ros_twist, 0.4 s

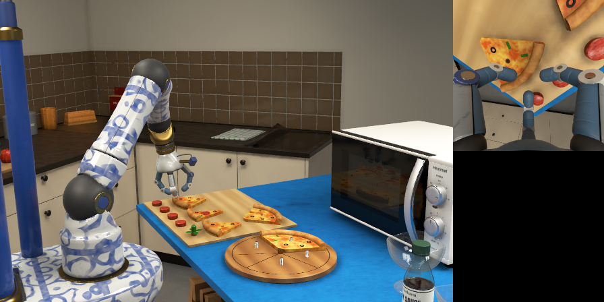R 411 389 51, 21 3 -98, -97 -13 -21, 38, tips 0 -27 133, 23 13 132, -23 13 133. Base. Camera -163 -1212 579, 41 88 -22, 90 -43 -2

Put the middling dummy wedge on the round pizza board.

twist: {linear: {x: 0.000, y: 0.002, z: -0.018}, angular: {x: 0.00, y: 0.00, z: 0.00}}
gripper: {position: 0.038}
thumb: {thumb_x: 0.000, thumb_y: 0.000, thumb_z: 0.000}
index: {index_x: 0.000, index_y: 0.000, index_z: 0.000}
middle: {middle_x: 0.000, middle_y: 0.000, middle_z: 0.000}
cmd_vel: {linear: {x: 0.000, y: 0.000}, angular: {z: 0.000}}
